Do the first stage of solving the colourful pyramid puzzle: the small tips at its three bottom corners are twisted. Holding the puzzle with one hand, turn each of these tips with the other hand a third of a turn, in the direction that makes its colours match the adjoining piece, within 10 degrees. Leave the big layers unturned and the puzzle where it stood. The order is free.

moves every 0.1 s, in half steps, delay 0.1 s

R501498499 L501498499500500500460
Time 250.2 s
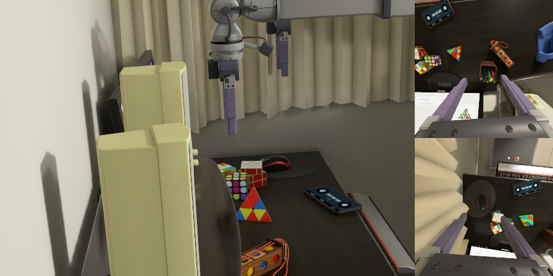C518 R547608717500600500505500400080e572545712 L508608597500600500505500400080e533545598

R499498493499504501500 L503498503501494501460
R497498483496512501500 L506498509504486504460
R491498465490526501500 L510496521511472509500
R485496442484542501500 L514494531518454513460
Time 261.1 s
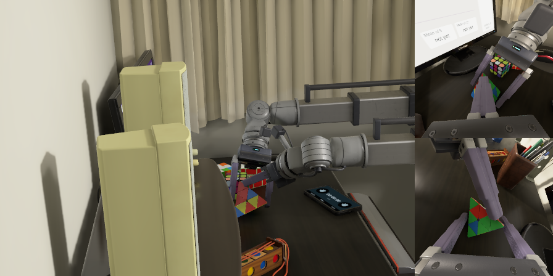C518 R518672642485570430403475495074e553628686 L517659645440550562572500570000e579628606

hold
R501498501500500500494
hold
R500498500500500500494
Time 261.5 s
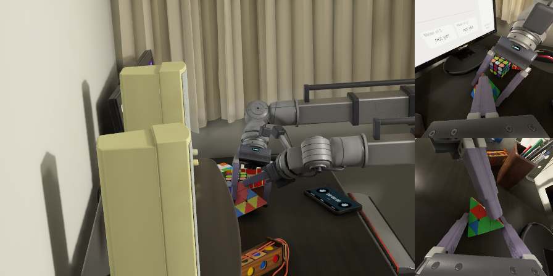C518 R518672642485570430403475495069e553628686 L517659645440550562572500570000e579628606

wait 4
R501498499
hold
hold
R501494499 L500494500
R501482499e499484499 L500482500e500484500
R500464500e497468500 L501464501e500468500
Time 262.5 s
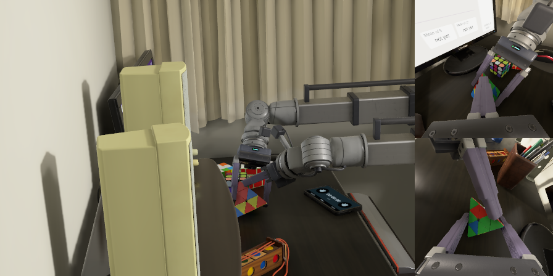C518 R518672642485570430403475495069e553627686 L517659645440550562572500570000e579627606

R500448500e500456503 L501448501e501456499
R500438500e500452506 L501440501e503452497
R501438499e501452507 L501438499500500500500e503452497
R503440500e501454504 L501440499e503454497
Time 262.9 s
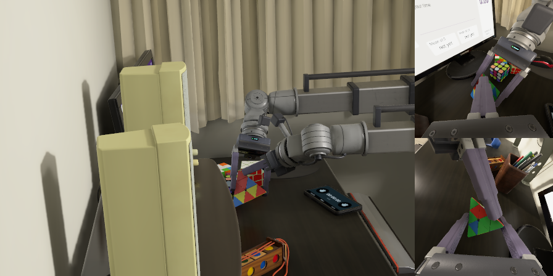C518 R518663641485570430403475496069e552620686 L517651645440549563572500570000e579620606

R501444501e500454503 L501446499e501454499
R500456500e497454497 L500456500e497454503
R500472500e497468494 L500472500e497468503
hold
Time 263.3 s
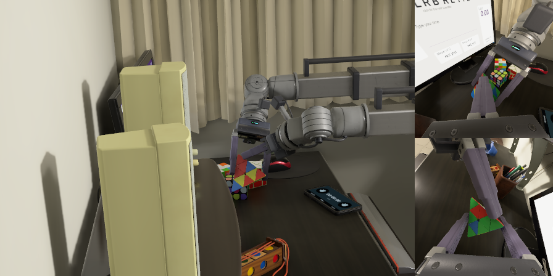C518 R518653642485570430403475496069e552610686 L517641645439549563572500570000e580610606

hold
L501500501
hold
hold
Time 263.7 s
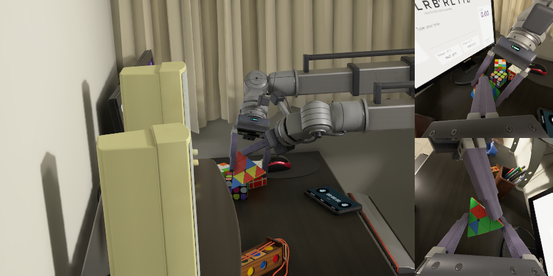C518 R518652641485570430403475495069e552608686 L517639645440550562572500570000e579608606

L507492493501500501532
R503496500 L516486485504500504500
R509492497496500499500 L534480472511496503500
R517486497492500497500 L549476464517492500500
R527476496486500497500 L561476463520488495500
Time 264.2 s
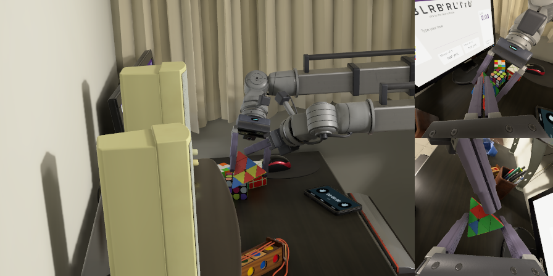C518 R519651641486569429403476496069e553608687 L521637641438546564571497571012e587608601

R535468496482502495500 L567480463524484488500
R538464493479502495500 L567486466526482483500
R540464492479502495500 L561490468524482482500
R537466492482500495500 L550496480521484482500
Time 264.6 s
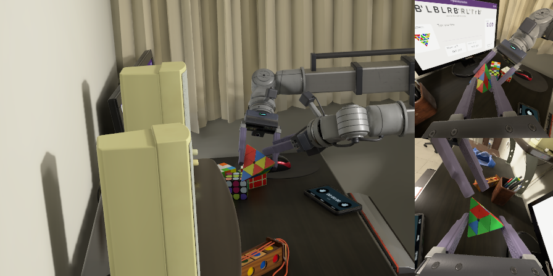C518 R525646640487561422402478499069e558608689 L533634634435541564563482576032e598608597

R531470495483500497500 L537502489517486483500
R520480497489500497500 L511508503509490486500
R510488499 L491512514500494492500
L484512515497498494500
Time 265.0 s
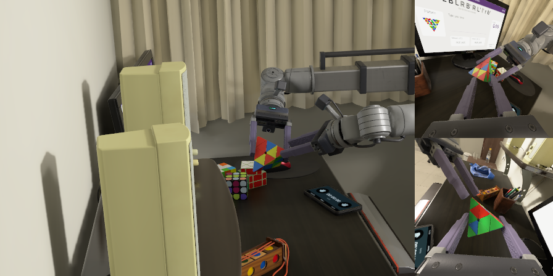C518 R532641639488552416402481502069e564608692 L540634632433542562551465579032e606608597

L489508511497500497500
R501498501
hold
hold
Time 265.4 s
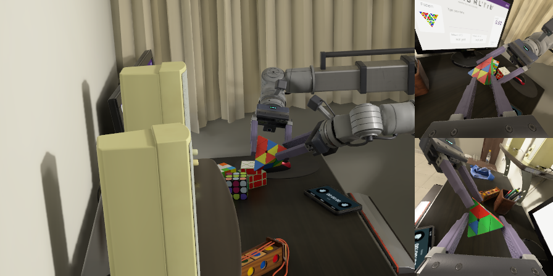C518 R532641639488552415402481502069e564608692 L538636634434544561550466580032e604608598

R500498500
hold
L500500500500500500497
L500500500499502499500
L501502499497502500500
L501502499497502500500
L501500499497502500497
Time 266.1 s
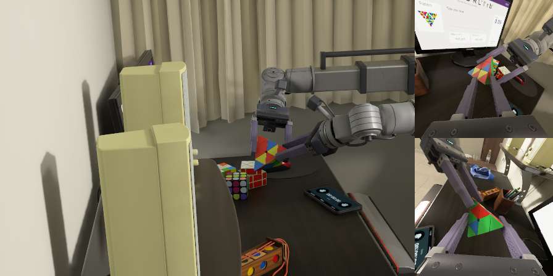C518 R532641639488552416402481502069e564608692 L538637634435545561551467579029e603608598

L500500500
L500498500499502501497
L500498500497502503500
L501498501494504506497
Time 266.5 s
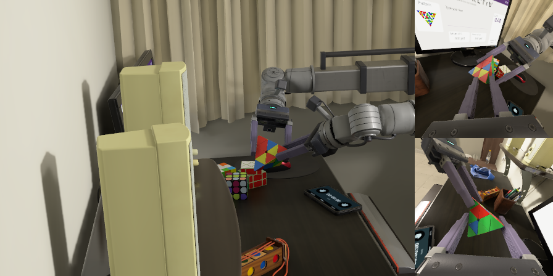C518 R532641639488552416402481502069e564608692 L538637633435546561552468579024e603608598

L501498501489506511500
L501498501478514521500
L501496501464524535500
L500496503450534549500
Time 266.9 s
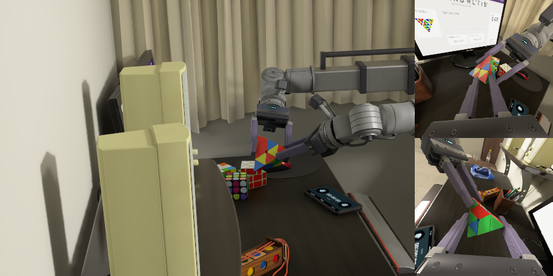C518 R532641639488552416402481502069e564608692 L538637633435546560560483578022e604608598

L500496503437542558500
L500496503431548564500
R501496499499500501500 L500496503428548567500
L501496504430548565500
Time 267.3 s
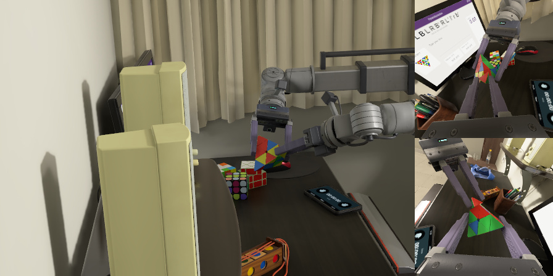C518 R532641639488552416402481502069e564608692 L538636634433545560575543551022e604608599

L501498504428548564497
L501498504427548565500
L504498504428548564500
L504500504437544556500
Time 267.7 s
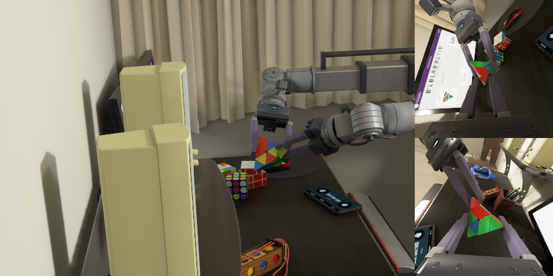C518 R532641639488552416402480502069e564608692 L538636634433544559556583502022e605608599

L503500503451534542500
L500500503470522526500
L501500501486510511500
R500496497
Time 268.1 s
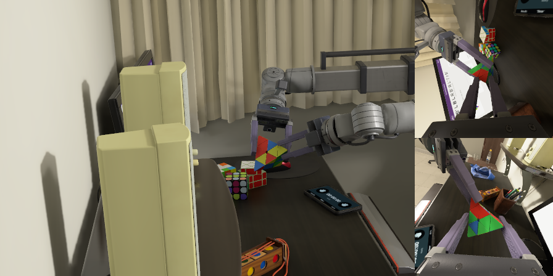C518 R532641639488552416402480502069e564608692 L538636634433544560523589461022e605608599

hold
hold
L511494495501500501511
L523486483506500503500
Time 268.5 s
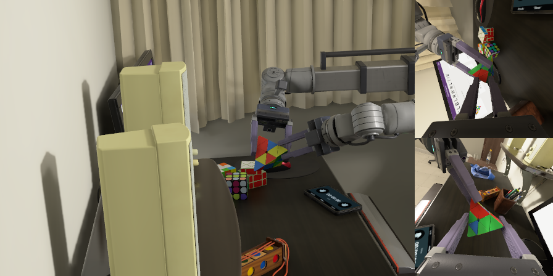C518 R532641639488552416402480502069e564608692 L539635634433543560521589459020e606608599

R500496500498494507500 L533476468517500500500
R501494501501486518500 L535472461527500493500
R501490501499474537500 L520478466539500477500
R501486501499464554500 L500484475549502458500
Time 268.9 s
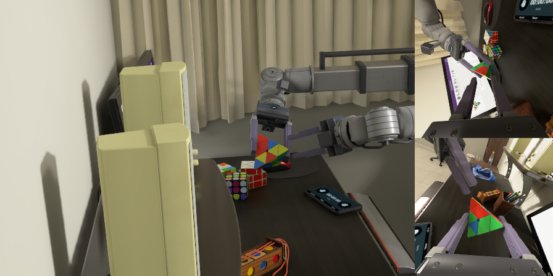C518 R532640639489551415404472495069e564608692 L544631628434537565524593471033e610608593

R500484500499456568500 L485488481553504446500
R500484500499452576500 L479488484553506437500
R503482500497452581500 L478488486549508433500
R501480501496452579500 L476486487545510431500
